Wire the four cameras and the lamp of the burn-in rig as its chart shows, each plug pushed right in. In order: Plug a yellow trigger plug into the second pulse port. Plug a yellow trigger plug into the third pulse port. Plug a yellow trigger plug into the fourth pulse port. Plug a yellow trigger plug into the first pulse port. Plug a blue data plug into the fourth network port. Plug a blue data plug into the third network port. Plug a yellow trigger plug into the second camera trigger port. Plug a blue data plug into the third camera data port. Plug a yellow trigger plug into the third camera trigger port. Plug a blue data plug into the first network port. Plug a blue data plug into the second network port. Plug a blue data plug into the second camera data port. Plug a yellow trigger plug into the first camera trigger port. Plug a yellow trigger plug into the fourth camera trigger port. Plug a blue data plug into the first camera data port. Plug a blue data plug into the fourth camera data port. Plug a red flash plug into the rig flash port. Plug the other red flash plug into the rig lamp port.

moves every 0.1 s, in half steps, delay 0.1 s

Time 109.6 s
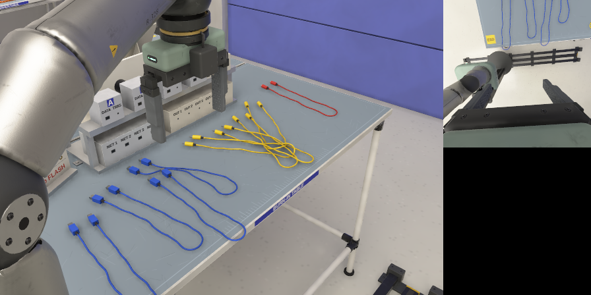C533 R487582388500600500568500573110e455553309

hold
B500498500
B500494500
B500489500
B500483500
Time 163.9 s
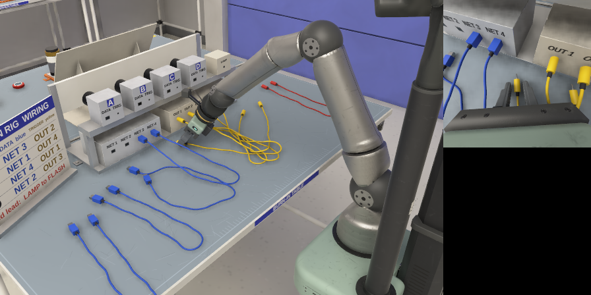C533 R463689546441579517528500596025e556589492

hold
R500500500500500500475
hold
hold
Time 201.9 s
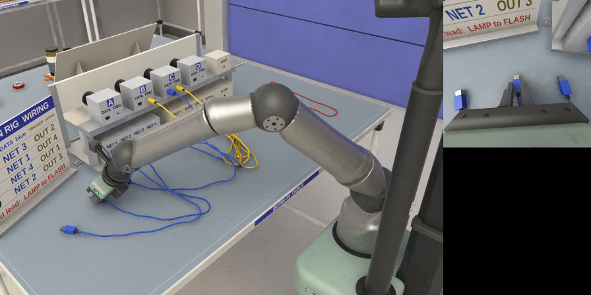C533 R412689477447579531550500586015e524606445

R518462494
R534444508500502500500
R546436530500504500500
R548440557498508499500
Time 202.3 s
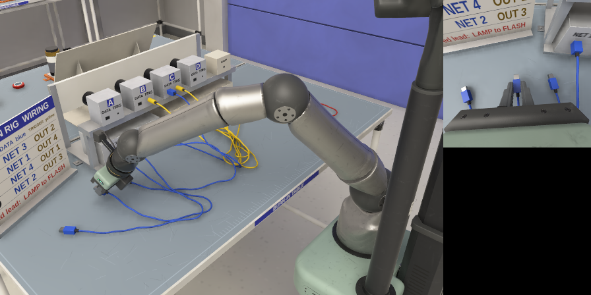C533 R417680477447579532551500586015e529601445

R545450579498510499500
R543456589500510500500
R541454589500510500500
R542454587500510500500e528478527
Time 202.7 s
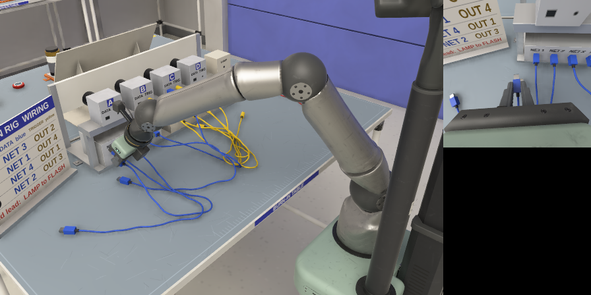C533 R427669495449579535557500582015e538592452

R544454588500510500500
R543454589500510500500
R542456591500510500500
R542456587501510498500
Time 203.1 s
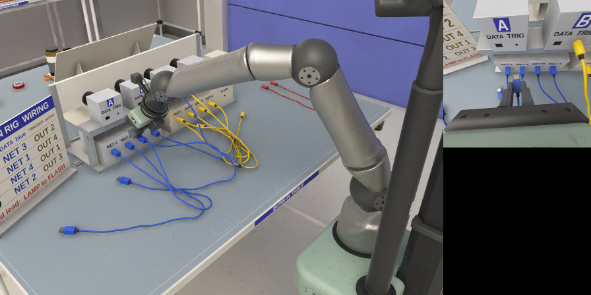C533 R437659514452579538563501578015e545588458

R537456583500510500500
R519468569
R503482549502504501500
R496492526
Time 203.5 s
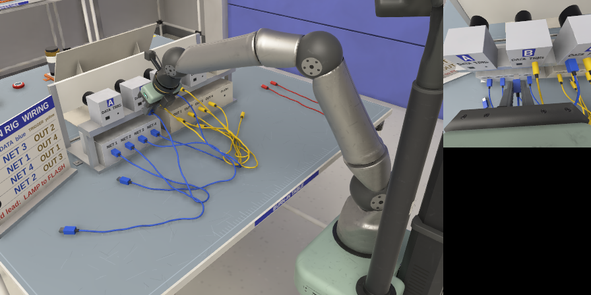C533 R443651531454579541567501574015e548586465

R499496508
hold
hold
R493500506499500497500
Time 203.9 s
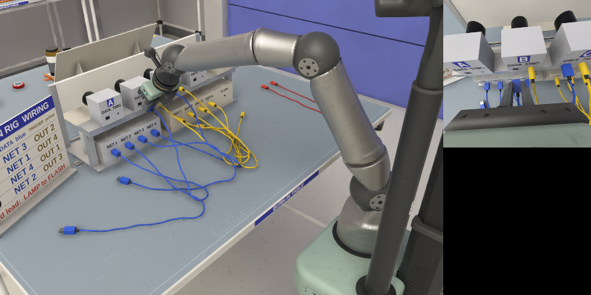C533 R443650533454579542568500574015e547587466

R486500512497500497500
R486502514
R488500512
R486500512
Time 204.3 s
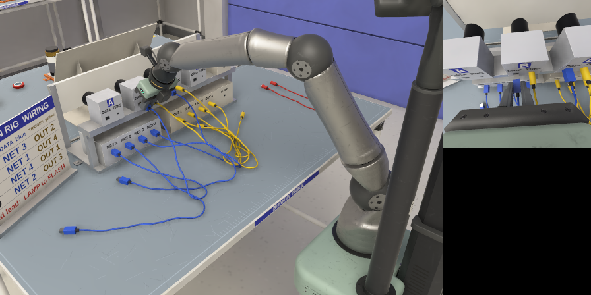C533 R440650535456580541568500573015e545588467

R485502515
R482502516
R484502517
R484502517
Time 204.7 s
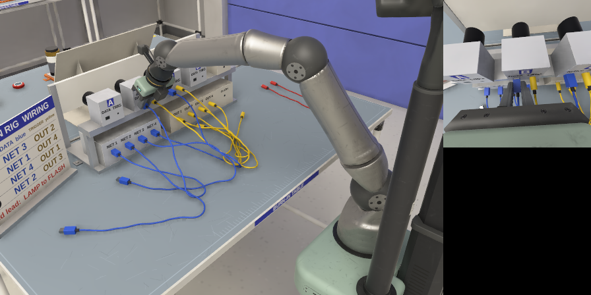C533 R438650537456580540568500574015e542590469

R488502512
R492502510
R495502507
R496502505
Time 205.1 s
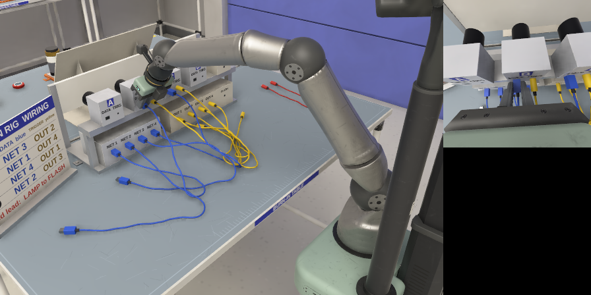C533 R438650537456581540568500574015e541591470

hold
hold
R497502507502500501510
hold
hold
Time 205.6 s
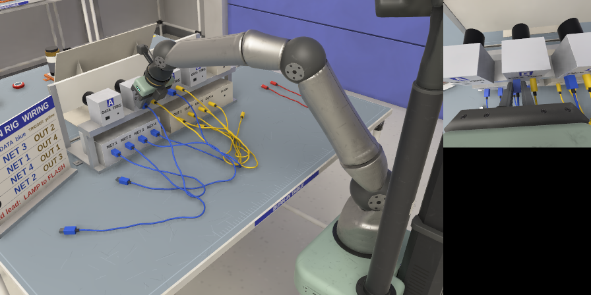C533 R438650538456580541568500574025e541590469

R499500497
R505492493
R514476488
R532466492500496500500
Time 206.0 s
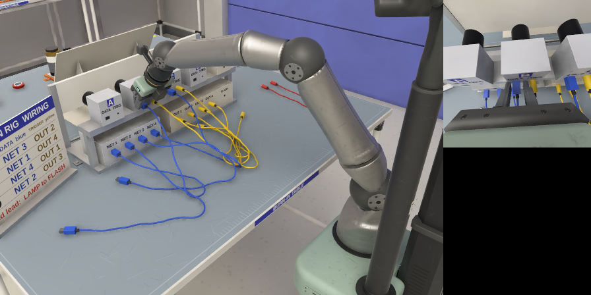C533 R438650538456580541568500574025e542590469

R553468507500492500500
R572478530499488502500
R576494547499482502500
R578506558500480500500
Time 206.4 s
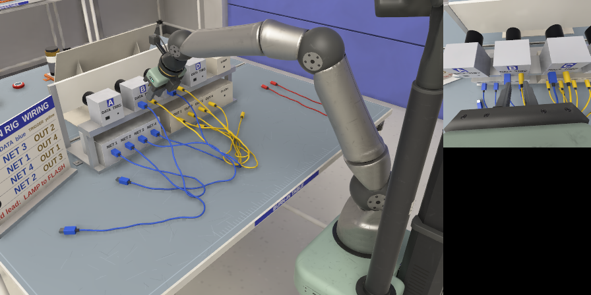C533 R448643539453579538563501577025e553585470

R577508560500480500500
R578508558500482500500
R578510558500482500500
R573520554500482500500
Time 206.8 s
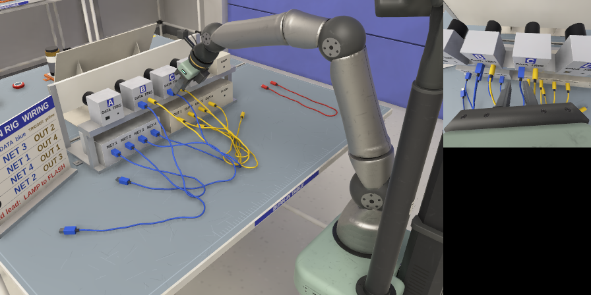C533 R466645552447579531551501586025e564581476

R567538552500482500500
R556560543500486500500
R541580532500490500500
R530592526500490500500
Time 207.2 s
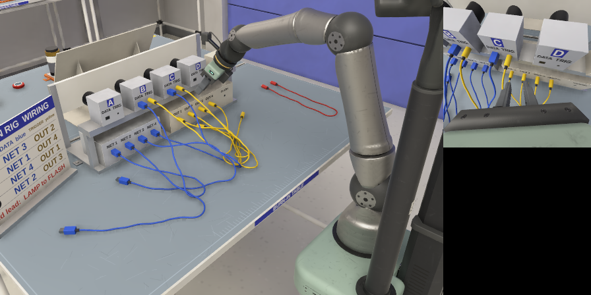C533 R480653563444579524540501591025e568581481

R527594524500492500500e481516535
R515580521502494501500e480516533
R496558514
R492536510
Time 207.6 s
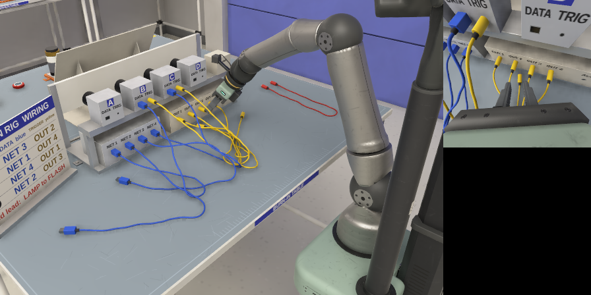C533 R486672568442579521535501594025e565585489

hold
hold
hold
hold
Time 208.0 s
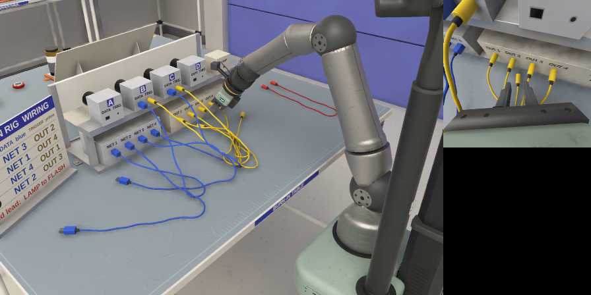C533 R485677570442579521534500594025e563586492

R500500500501500498482
hold
hold
hold
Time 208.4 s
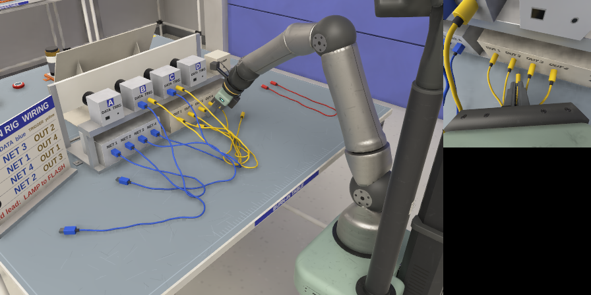C533 R485677570442579521534500594004e563586492

R500502500500504500500
R497504501499510502500
R493504501500518500500
R491508501501528498500
R487512501500530500500
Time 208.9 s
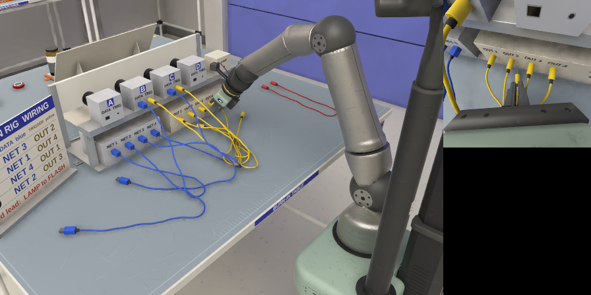C533 R484677570443579524540500592004e562586491

R485516505500526500500
R486522507500518500500
R484524508
R486524512
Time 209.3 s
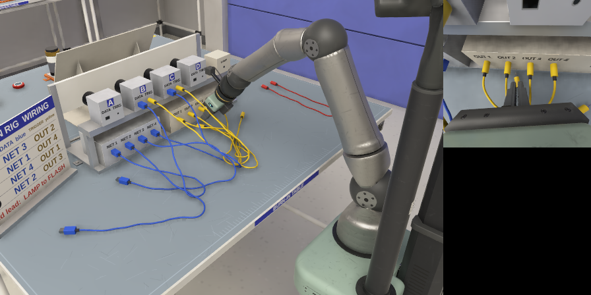C533 R481681571450579536558500582004e556587488

R486524512
R488516508
hold
R500500500
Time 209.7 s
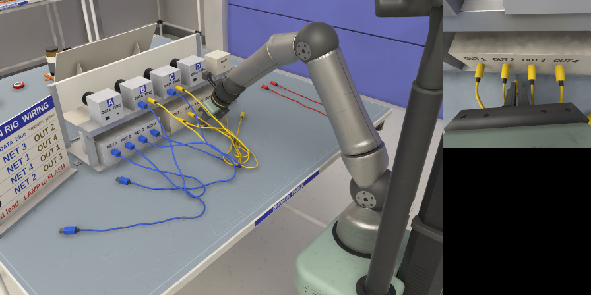C533 R478686573450579536558500581004e553590492

hold
hold
R500500500500500500517
hold
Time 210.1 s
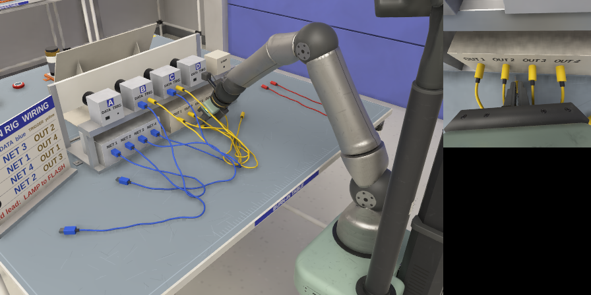C533 R478686573450579536558500581005e553590492

hold
hold
R501508498
R501522498
R500524500
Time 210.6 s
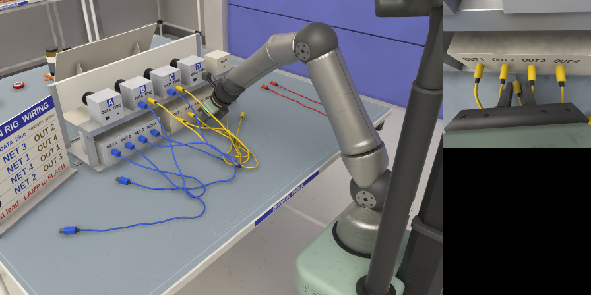C533 R478686573450579536559500581020e553590492

hold
R500502500
hold
hold
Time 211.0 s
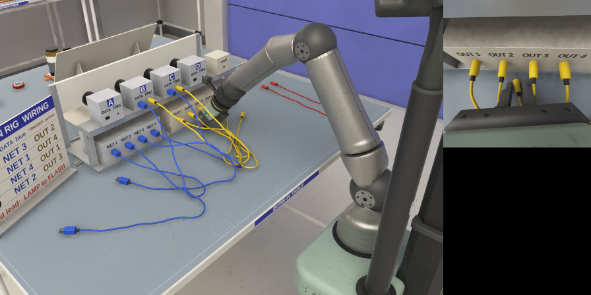C533 R478689573450579536558500581021e553591494

R500500500500500500479
hold
hold
hold
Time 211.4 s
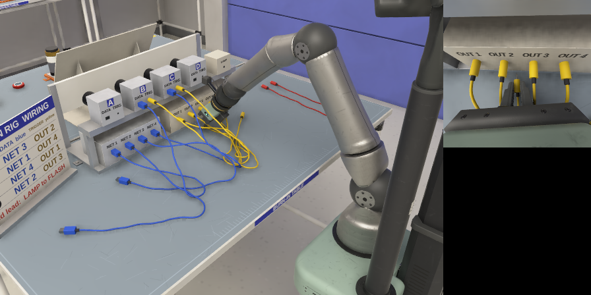C533 R478689573450579536558500581013e553591494

R503490497
R510472491
R525450482
R538428472
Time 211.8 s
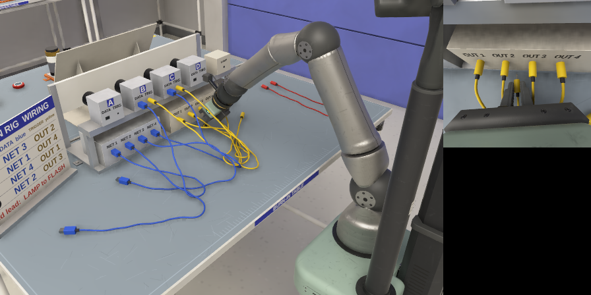C533 R479687572450579536558500581013e554589492

R533414468
R512406470
R491402475
R480400476499502497500
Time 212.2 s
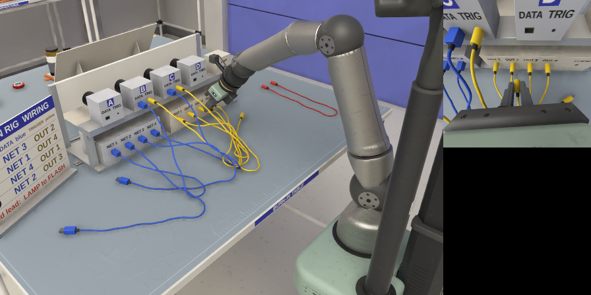C533 R484666565450579536558500581013e563582480

R468406472
R458418461500504500500
R445440449
R432470439500504500500
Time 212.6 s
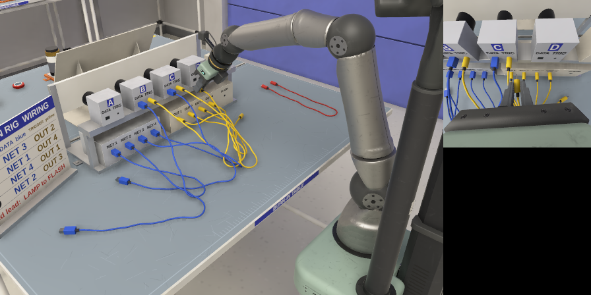C533 R477646558451579537560500580013e567580473

R424490432500504500500
R424496427500504500500
R424496427499506502500e460512470
R422498428499506502500
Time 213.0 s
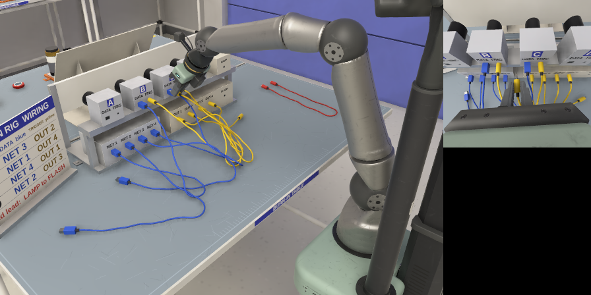C533 R460644542453579538563500578013e562581469

R422500426500504500500
R425502430500504500500
R425510430499504502500
R426526432500504500500
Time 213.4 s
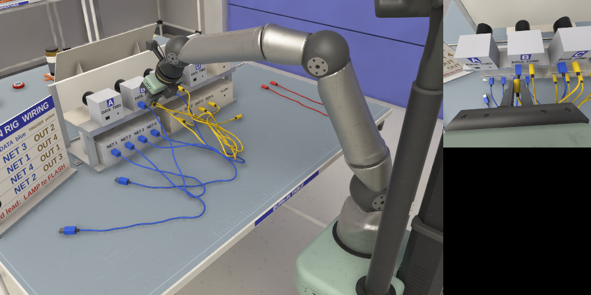C533 R443644527454579540566500575013e551585462

R435530449500504500500
R448524474
R468514493
R486506498499500502500
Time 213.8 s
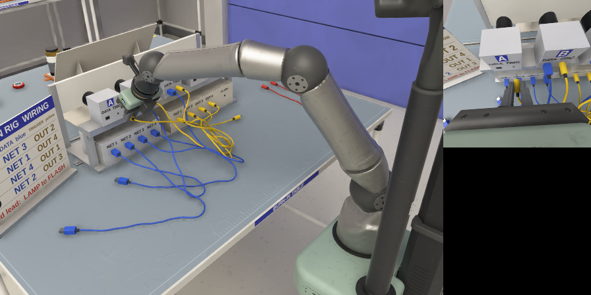C533 R431649518455579541568500574013e540591458

hold
hold
hold
hold
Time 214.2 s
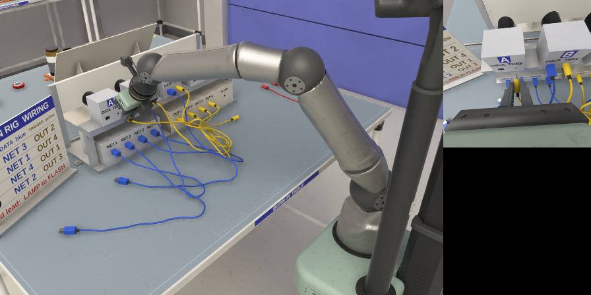C533 R430650518454579541567501574013e539592458

hold
hold
hold
R492500508
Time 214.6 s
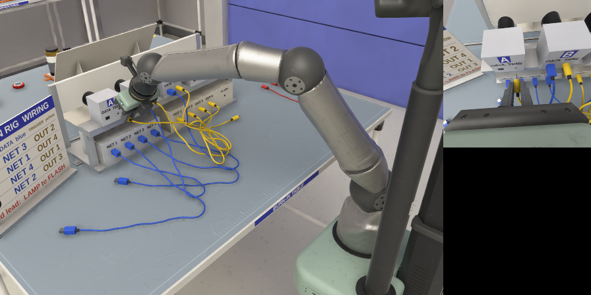C533 R430650518454579541567501574013e539592458

R486500514
R483500515
R486500512
R486500512
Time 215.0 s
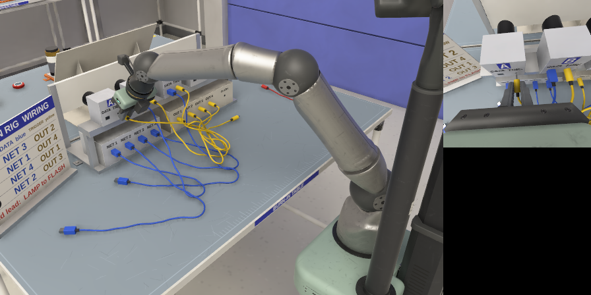C533 R427650520455579541567500574013e536594459

R483500515
R482500518
R482502516
R482502516
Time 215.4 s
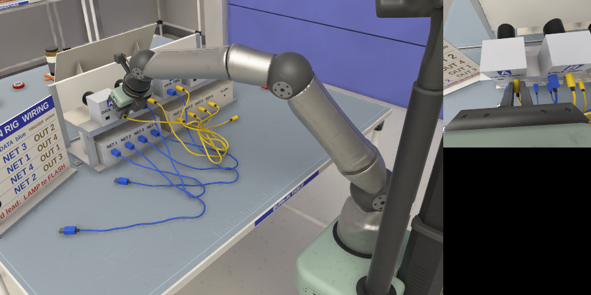C533 R425650522455580540567500574013e533596461

hold
R492500508
R497500503
hold
